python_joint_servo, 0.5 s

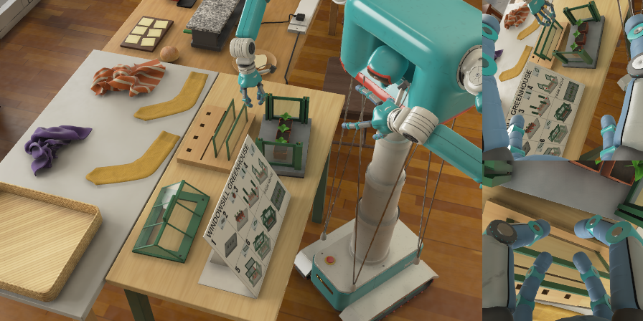R joints 27 79 -57 110 85 -59 11, 326 -387 188, -5 24 -97, 93 36 4, 35, tips 0 -24 123, 24 0 123, 0 24 124, -24 0 123. L joints 39 67 -21 129 -56 64 -119, 314 145 518, -11 -85 -51, -99 5 13, 126, tips 0 73 123, 73 0 123, 0 -73 123, -73 0 123. Torso joints 664. Base. Camera 1186 932 1564, -35 -58 -73, -84 54 -3
right.servo_j([0.480, 1.386, -0.997, 1.917, 1.489, -1.030, 0.189])
right.gripper.move(0.035)
right.move_thumb(0.000, -0.024, 0.123)
right.move_index(0.024, 0.000, 0.123)
right.move_middle(0.000, 0.024, 0.124)
right.move_ring(-0.024, 0.000, 0.123)
left.servo_j([0.683, 1.177, -0.366, 2.255, -0.977, 1.109, -2.072])
left.gripper.move(0.126)
left.move_thumb(0.000, 0.073, 0.123)
left.move_index(0.073, 0.000, 0.123)
left.move_middle(0.000, -0.073, 0.123)
left.move_ring(-0.073, 0.000, 0.123)
torso.move(0.664)
base.move(0.000, 0.000, 0.000)

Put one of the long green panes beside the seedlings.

right.servo_j([0.606, 1.268, -1.043, 1.818, 1.328, -1.146, 0.640])
right.move_middle(0.000, 0.025, 0.123)
left.servo_j([0.682, 1.177, -0.367, 2.255, -0.978, 1.109, -2.073])
